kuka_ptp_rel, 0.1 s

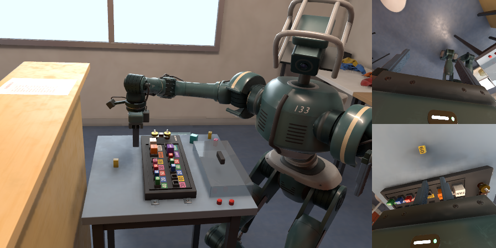R joints 80 60 -63 96 -93 108 68, 464 -344 94, 0 0 -100, -55 -84 0, 29. L joints -11 126 26 92 126 -99 17, 392 408 261, 0 0 -100, 0 -100 0, 110. Torso joints 254. Base. Camera 1020 497 620, -62 -66 -41, -75 66 6

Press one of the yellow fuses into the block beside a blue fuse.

R: PTP_REL {A1 0.36, A2 -2.38, A3 -0.60, A4 -5.40, A5 -1.93, A6 -0.84, A7 -2.76}
